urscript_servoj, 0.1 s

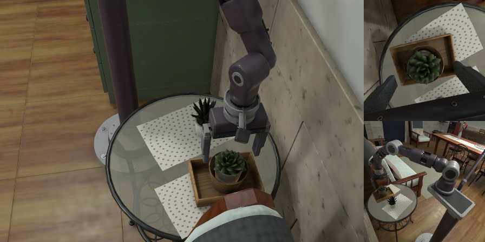R joints -32 79 0 57 -1 43 32, 580 240 744, 1 0 -100, 0 -100 0, 110. Camera 1028 39 1461, -61 11 -78, 16 99 2
servoj([-0.5583, 1.3833, 0.0059, 0.9967, -0.0096, 0.7541, 0.5642])
rq_move(0)

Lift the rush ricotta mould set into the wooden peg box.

servoj([-0.5670, 1.2486, -0.0087, 1.1352, 0.0112, 0.7582, 0.5529])
